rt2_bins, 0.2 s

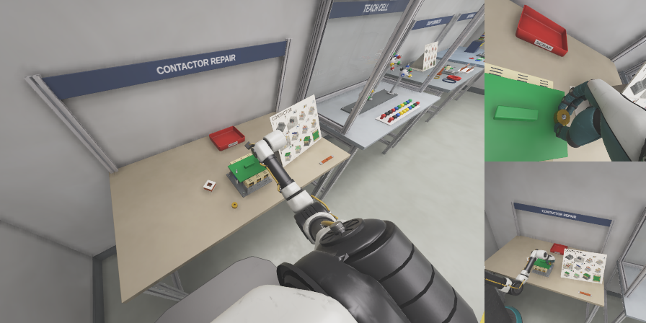R 515 -442 115, -1 0 -100, 92 -40 0, 21, tips 16 30 124, 23 66 125, 6 66 125, -10 40 59, -21 40 53. Base. Head -32 46. Camera 60 -47 709, 59 -36 -72, -52 -85 0

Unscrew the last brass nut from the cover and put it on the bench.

0 128 128 128 128 128 201 239 128 128 128 128 128 128 128 128 128 128 128 128 128 128 127 128 128 128 128 128
